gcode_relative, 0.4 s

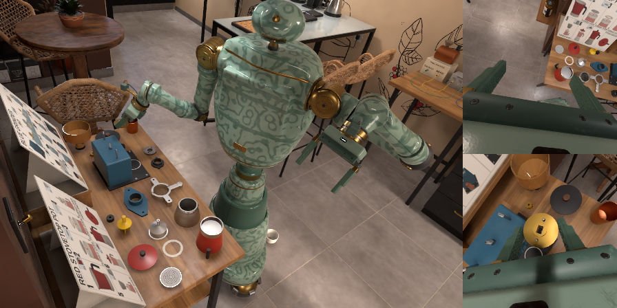R 303 -487 189, 27 -56 -79, -90 -44 1, 59. L 377 342 464, 62 -22 -75, -29 -96 4, 110. Base. Camera 1052 425 1005, -69 -35 -63, -54 83 14

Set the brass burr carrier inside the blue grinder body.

T1 G91 G1 X65.4 Y28.5 Z19.1 A0.0 B0.0 C-10.4 S49.3
